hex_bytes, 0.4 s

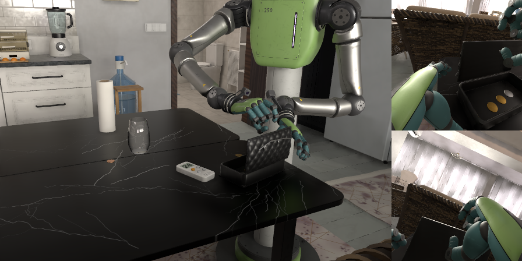R 232 308 984, 57 67 -48, 30 -72 -63, 22, tips 17 21 107, 17 73 107, 6 43 74, -10 40 66, -21 39 60. L 281 417 1065, -52 70 -49, -59 13 80, 96, tips 15 32 111, 21 -125 111, 4 -126 112, -12 -126 109, -30 -122 87. Camera 1223, 1 31 95, 100 -2 0

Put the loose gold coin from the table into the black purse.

85B6126DF9EF65AA12D088028128118007F080F7F68018058018018027FB80A80684B5C8638800800800012800800800800800800800800800800800800800800800
